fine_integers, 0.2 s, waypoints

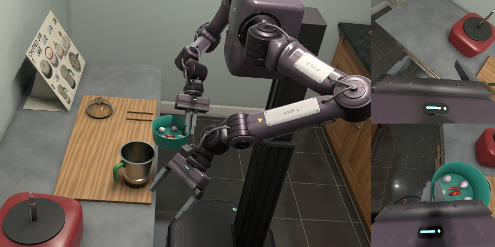R 239 163 220, 4 73 -69, 99 7 13, 7. L 313 527 264, 56 43 -71, 61 -80 0, 110. Base. Camera 364 1357 1148, -7 -80 -60, -99 1 10
23948,16274,21987,-16601,-18787,-8514,670,31338,52726,26408,-25567,-8620,-10507,11000,0,0,0

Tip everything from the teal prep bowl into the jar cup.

23208,17322,21052,-16213,-19124,-8427,0,31344,52708,26411,-25556,-8612,-10507,11000,-5,0,1
